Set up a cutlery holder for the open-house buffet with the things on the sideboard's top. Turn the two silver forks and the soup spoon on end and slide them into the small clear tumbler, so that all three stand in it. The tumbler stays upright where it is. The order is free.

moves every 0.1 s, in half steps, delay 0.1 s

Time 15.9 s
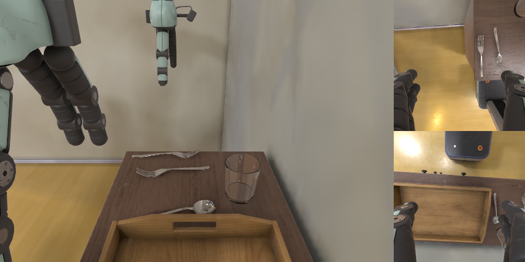C528 R468543302500600500499500600152t500408677i515590678m485590678e404437252 L481552436500600500502500400152t500592677i515409678m485409678e402448416

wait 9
L500500500500502500500
L499504496500510500500t500496500i500504500m500504500
L495506491500522500500t500493500i500508500m500508500
L493510488502530499500t500490500i500510500m500510500
L492512486500536497500t500489500i500510500m500510500
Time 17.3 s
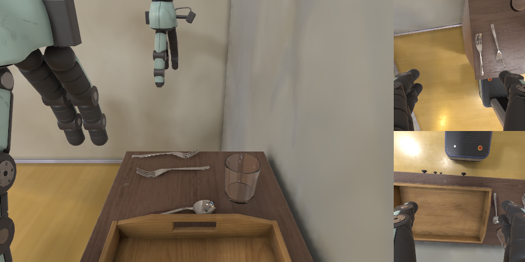C528 R468544302500600500499500600152t500408677i515590678m485590678e404437252 L480553434500600500488500401145t500585677i515417678m485417678e401447416

L493514485499538498500t500491500i500510500m500510500
L493514485499540498500t500493500i500511500m500511500
L494516482502540499500t500494500i500511500m500511500
L492516483502540499500t500494500i500511500m500511500
L492516483502538499500t500494500i500511500m500511500
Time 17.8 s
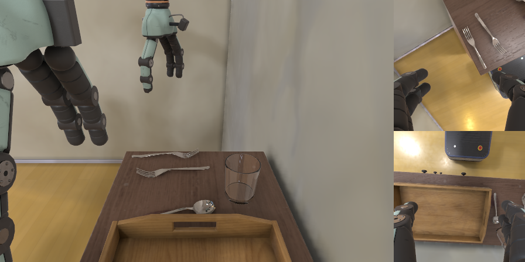C528 R468543302500600500499500600152t500408677i515590678m485590678e404437252 L478557430502600500453501412117t500572677i515434678m485434678e399447417

L493518485500538497500t500493500i500511500m500511500
L492518483500538497500t500492500i500511500m500511500
L492516483502540499500t500491500i500511500m500511500
L492518483502540499500t500491500i500512498m500512498
L492520483500538500500t500491500i500512493m500512493
